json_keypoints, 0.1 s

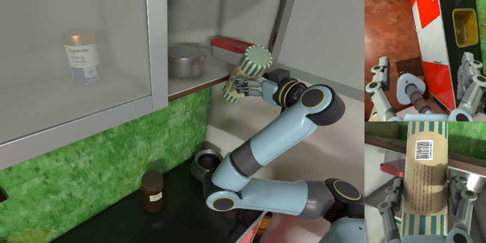R 308 -433 725, 44 -89 -13, 86 46 -24, 72. L 310 504 638, 59 -1 -80, 48 -80 36, 104. Camera 462 150 952, 5 -82 -57, -100 -8 3
{"right": {"points": [255.4, -325.9, 740.5, 268.8, -453.6, 735.9, 347.2, -411.7, 713.7]}, "left": {"points": [238.6, 504.7, 734.0, 339.7, 454.4, 660.0, 280.1, 553.5, 615.1]}}

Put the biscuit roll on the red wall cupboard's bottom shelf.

{"right": {"points": [252.6, -341.9, 789.3, 267.1, -468.0, 783.2, 341.4, -431.5, 773.9]}, "left": {"points": [238.5, 504.5, 734.3, 339.6, 454.2, 660.1, 280.0, 553.3, 615.3]}}
